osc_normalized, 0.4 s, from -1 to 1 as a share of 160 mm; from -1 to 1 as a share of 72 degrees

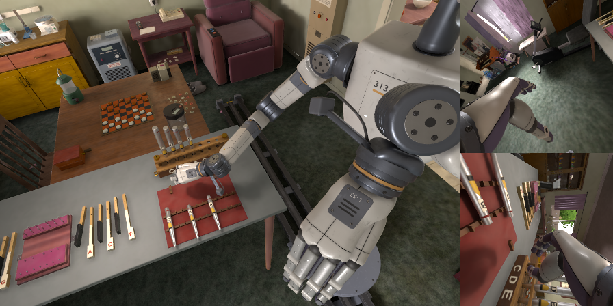R 496 -566 917, -7 -74 -67, 96 -23 16, 28, tips 15 25 124, 24 68 125, 6 68 125, -10 40 66, -21 39 60. L 572 88 1416, 0 0 -100, -100 0 0, 96, tips 15 12 123, 21 -106 124, 4 -106 125, -13 -107 122, -28 -104 102. Base. Camera 748 147 1816, -40 -55 -74, -74 67 -10

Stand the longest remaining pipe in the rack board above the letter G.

[0.312, 0.193, -0.110, 0.215, -0.085, -0.008, 0.42, 0.000, 0.000, 0.000, 0.000, 0.000, 0.000, 0.000, 0.000, 0.000, 0.000, 0.000, 0.000, 0.000, 0.000, 0.000, 0.000, 0.000, 0.000, 0.000, 0.000, 0.000, -1.00, 0.000, 0.000, 0.000, 0.000, 0.000, 0.000, 0.000, 0.000, 0.000, 0.000, 0.000, 0.000, 0.000, 0.000, 0.000, 0.000, 0.000, 0.000]
